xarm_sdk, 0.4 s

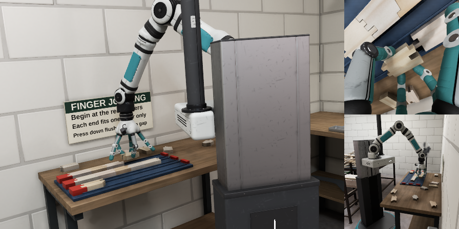R 423 386 62, -1 1 -100, 91 41 0, 47, tips 0 -32 147, 100 -32 139, 19 25 147, -19 25 147, -101 -33 139. Base. Camera -995 413 439, 98 -16 -15, -17 -98 -7
arm.set_servo_cartesian([423.5, 386.1, 61.5, -179.8, -0.6, 114.0])
arm.set_gripper_position(253)
arm.move_thumb(0.0, -32.2, 147.1)
arm.move_index(100.0, -32.3, 139.0)
arm.move_middle(18.6, 24.8, 147.0)
arm.move_ring(-18.8, 25.2, 146.6)
arm.move_little(-100.5, -32.9, 139.4)
base.move(0.0, 0.0, 0.0)

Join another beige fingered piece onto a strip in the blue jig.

arm.set_servo_cartesian([419.6, 394.4, 51.3, -179.4, -0.8, 114.0])
arm.set_gripper_position(175)
arm.move_thumb(0.0, -26.7, 145.6)
arm.move_index(99.6, -32.3, 139.2)
arm.move_middle(18.1, 20.3, 145.9)
arm.move_ring(-18.0, 21.6, 145.6)
arm.move_little(-104.6, -34.1, 135.8)
base.move(-0.2, 0.1, 0.0)
